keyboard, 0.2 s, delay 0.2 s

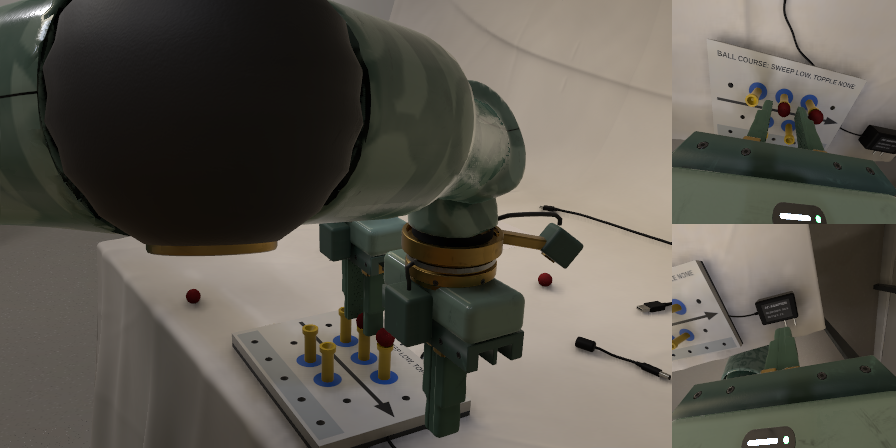R 82 322 467, 1 100 0, 45 0 -89, 0. L 31 355 702, 1 100 2, 45 1 -89, 32. Base. Camera 1168, 0 34 94, 100 0 0

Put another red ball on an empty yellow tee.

L> r5
